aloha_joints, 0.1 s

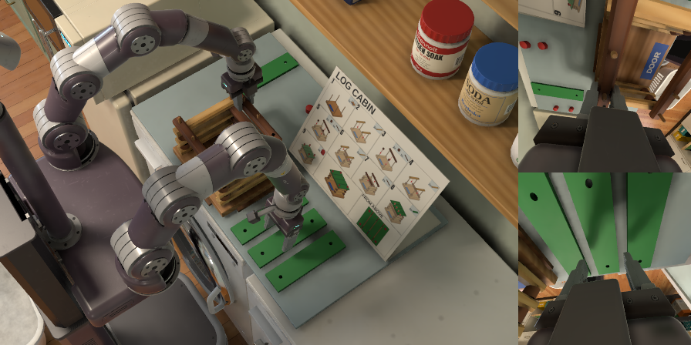R joints 3 34 33 95 -1 28 -3, 390 -208 70, -17 0 -99, 1 -100 0, 68. L joints -11 28 25 79 0 48 -78, 500 104 208, 0 0 -100, -100 -1 0, 25. Torso joints 804. Base. Camera -53 -846 1694, 27 43 -86, 82 -57 -3
[-0.192, 0.487, 0.428, 1.387, -0.004, 0.838, -1.369, 0.27, 0.052, 0.600, 0.575, 1.651, -0.015, 0.486, -0.047, 0.72, 0.804, 0.000, 0.000, 0.000]

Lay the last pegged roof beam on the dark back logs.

[-0.191, 0.493, 0.434, 1.387, -0.003, 0.824, -1.370, 0.00, 0.052, 0.600, 0.575, 1.651, -0.015, 0.486, -0.047, 0.72, 0.804, 0.000, 0.000, 0.000]
